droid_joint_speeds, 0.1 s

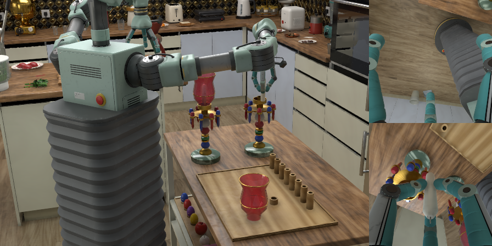R joints 104 62 -95 89 -124 121 26, 496 -421 316, -1 1 -100, -78 63 1, 13, tips 0 -15 146, 13 7 146, -12 7 146. L joints 117 33 -86 103 -109 127 -61, 432 135 449, 0 0 -100, 0 -100 0, 142, tips 0 82 147, 71 -41 147, -71 -41 147. Torso joints 493. Base. Camera -1266 -1237 883, 77 53 -34, 55 -83 -4

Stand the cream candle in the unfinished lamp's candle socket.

[0.00, -0.57, -0.01, -0.68, 0.03, 0.02, -0.12, 1.00, 0.000, 0.000, 0.000, 0.000, 0.000, 0.000, 0.000, 0.000, 0.000, 0.00, 0.00, 0.00, 0.01, 0.00, 0.00, 0.01, 0.00, 0.000, 0.000, 0.000, 0.000, 0.000, 0.000, 0.000, 0.000, 0.000, 0.000, 0.000, 0.000, 0.00]
